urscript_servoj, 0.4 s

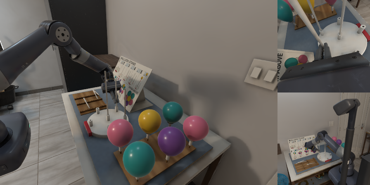R joints -25 68 56 -45 87 132, 588 73 947, -3 -79 -61, -100 3 0, 6. Torso joints 578. Base. Camera 321 -549 1340, 50 74 -45, 84 -54 5
servoj([-0.4367, 1.1872, 0.9796, -0.7868, 1.5248, 2.3104])
rq_move(242)
set_torso([0.578])
set_base([0.000, 0.000, 0.0000])

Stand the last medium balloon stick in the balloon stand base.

servoj([-0.4367, 1.2022, 0.9771, -0.7886, 1.5179, 2.3194])
rq_move(255)
set_base([0.000, 0.000, 0.0006])
